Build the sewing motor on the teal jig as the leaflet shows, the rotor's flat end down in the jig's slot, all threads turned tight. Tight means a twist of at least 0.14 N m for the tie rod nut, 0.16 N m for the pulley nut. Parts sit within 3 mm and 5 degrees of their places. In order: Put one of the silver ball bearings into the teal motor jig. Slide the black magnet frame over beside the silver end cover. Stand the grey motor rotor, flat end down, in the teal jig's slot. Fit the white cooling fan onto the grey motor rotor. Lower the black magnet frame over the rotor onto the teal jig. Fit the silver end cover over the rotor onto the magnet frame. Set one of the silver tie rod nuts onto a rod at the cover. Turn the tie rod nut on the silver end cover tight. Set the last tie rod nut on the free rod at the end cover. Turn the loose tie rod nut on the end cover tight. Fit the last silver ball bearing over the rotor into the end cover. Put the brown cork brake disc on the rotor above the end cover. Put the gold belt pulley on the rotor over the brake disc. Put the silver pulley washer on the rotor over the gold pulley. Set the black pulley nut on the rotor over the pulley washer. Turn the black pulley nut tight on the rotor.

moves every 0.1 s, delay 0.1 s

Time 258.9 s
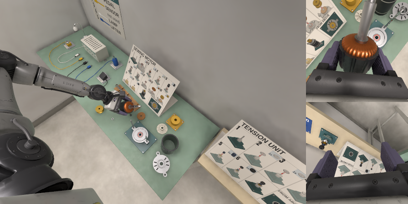C562 R621659174512598514401513497094e560630110 L464673333571570495480514403067e375583321 E545561

L501494490497493494500
L501494493498494495500
L503494494498495495500
L503494494498495494500
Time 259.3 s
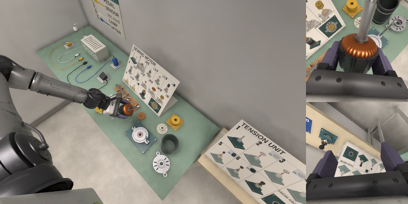C562 R621659174512598514401513497094e560630110 L464673329576565500491511401067e372585318 E545561

L504493493498494493500
L502493492498492492500
L502492491498491491500
L501493489498490490500
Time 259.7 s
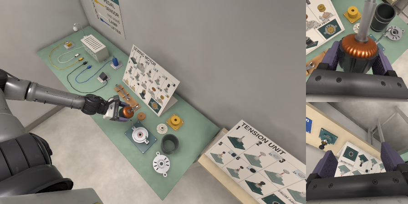C561 R621659174512598514401513497094e560630110 L465671324582557507503508400067e365593308 E545561

L501493487498488488500
L501495484499487487500
L501497483500487486500
L501499483501487486500
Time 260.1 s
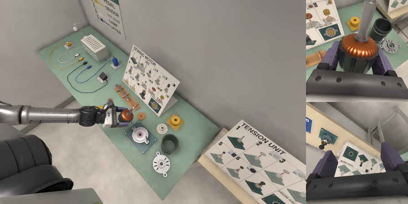C561 R621659174512598514401513497094e560630110 L466671318588542522522504403067e359610284 E545561

L501502483502487487500
L500508483502487487500e512541425
L500515484503487487500e522540426
L500521484504487487500
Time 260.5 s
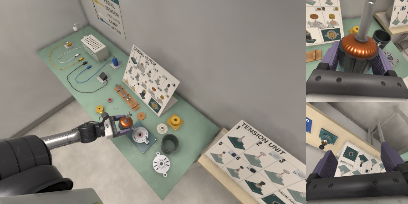C562 R621659174512598514401513497094e560630110 L466675310588524541542502409067e364628251 E545561

L500525483505488488500
L500526483505489489500
L500523486505490490500e549524444
L501517490504492492500
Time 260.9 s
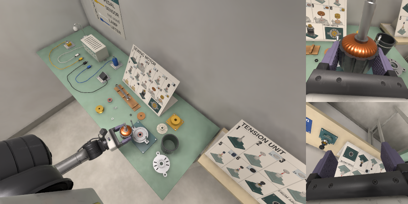C562 R621659174512598514401513497094e560630110 L466687303582506557557500418067e383641224 E545561

L501512492503494495500
L500506496502496497500
L499502499502498498500
L500499500
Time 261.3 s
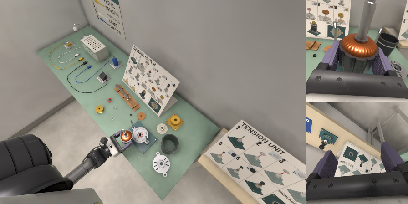C562 R621659174512598514401513497094e560630110 L466691301578501562562500422067e392644217 E545561

hold
hold
L507497505500500499500
L514498510
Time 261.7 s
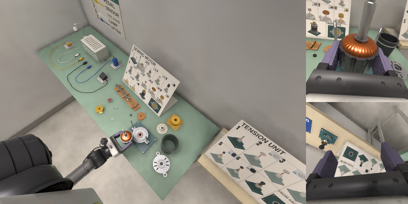C561 R621659174512598514401513497094e560630110 L467692301578501562562500422067e393644217 E545561

L517498513
L517498513
L519499515
L523500518
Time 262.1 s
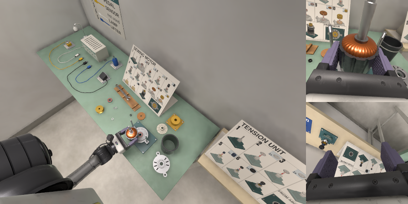C561 R621659174512598514401513497094e560630110 L474692307578501562562500422067e397649222 E545561

L520502516
L513503510
L505503505
L502502503
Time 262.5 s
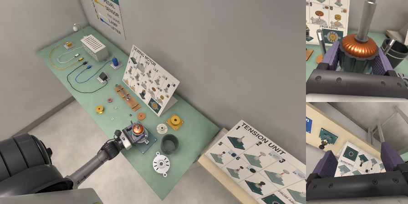C561 R621659174512598514401513497094e560630110 L481694311578500562562500422067e402653227 E545561

L501501502
L501502501501500499500
L500503501
L500502501
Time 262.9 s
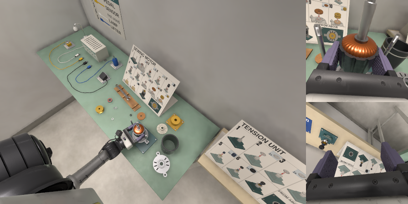C561 R621659174512598514401513497094e560630110 L481697312578500562562500422067e403653227 E545561

L500502501
L500503501
hold
L501498501
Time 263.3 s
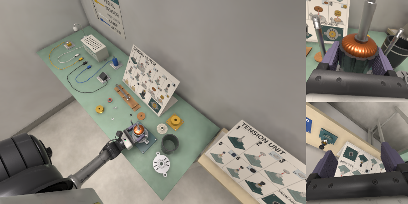C562 R621659174512598514401513497094e560630110 L481698312578500562562500422067e404654228 E545561

hold
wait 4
L501497500
hold
hold
